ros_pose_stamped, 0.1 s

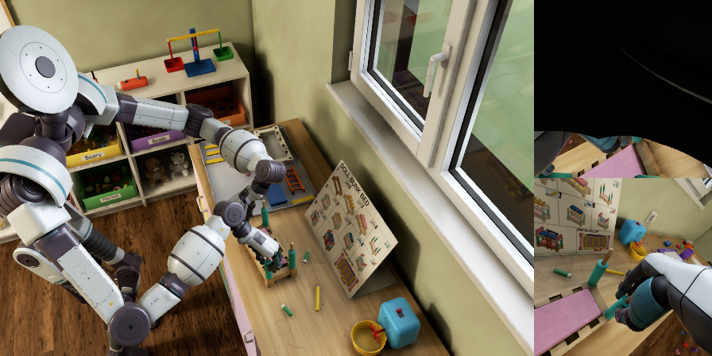R 713 -116 137, 1 1 -100, 89 -45 1, 15, tips 21 41 152, 33 76 154, 9 77 154. L 607 79 135, 0 0 -100, 90 44 0, 15, tips 22 -40 153, 34 -75 154, 9 -76 154. Base. Camera 843 -1106 1564, -8 70 -71, 100 6 -5
right_pose: {position: {x: 0.7132, y: -0.1155, z: 0.1373}, orientation: {x: 0.852, y: 0.524, z: 0.005, w: 0.000}}
right_gripper: {position: 0.0151}
right_thumb: {thumb_x: 0.0210, thumb_y: 0.0410, thumb_z: 0.1522}
right_index: {index_x: 0.0334, index_y: 0.0762, index_z: 0.1537}
right_middle: {middle_x: 0.0086, middle_y: 0.0768, middle_z: 0.1536}
left_pose: {position: {x: 0.6067, y: 0.0792, z: 0.1351}, orientation: {x: -0.529, y: -0.849, z: 0.000, w: 0.000}}
left_gripper: {position: 0.0151}
left_thumb: {thumb_x: 0.0224, thumb_y: -0.0401, thumb_z: 0.1527}
left_index: {index_x: 0.0338, index_y: -0.0751, index_z: 0.1543}
left_middle: {middle_x: 0.0086, middle_y: -0.0760, middle_z: 0.1537}
base: {forward: 0.0000, left: 0.0000, turn_left: 0.000}

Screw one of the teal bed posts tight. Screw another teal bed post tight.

right_pose: {position: {x: 0.7131, y: -0.1152, z: 0.1379}, orientation: {x: 0.851, y: 0.524, z: 0.004, w: 0.000}}
right_gripper: {position: 0.0000}
right_thumb: {thumb_x: 0.0240, thumb_y: 0.0571, thumb_z: 0.1473}
right_index: {index_x: 0.0324, index_y: 0.0682, index_z: 0.1517}
right_middle: {middle_x: 0.0084, middle_y: 0.0696, middle_z: 0.1507}
left_pose: {position: {x: 0.6065, y: 0.0782, z: 0.1341}, orientation: {x: -0.529, y: -0.849, z: 0.000, w: 0.001}}
left_gripper: {position: 0.0000}
left_thumb: {thumb_x: 0.0204, thumb_y: -0.0481, thumb_z: 0.1507}
left_index: {index_x: 0.0327, index_y: -0.0706, index_z: 0.1530}
left_middle: {middle_x: 0.0086, middle_y: -0.0720, middle_z: 0.1527}
base: {forward: 0.0001, left: 0.0001, turn_left: 0.000}
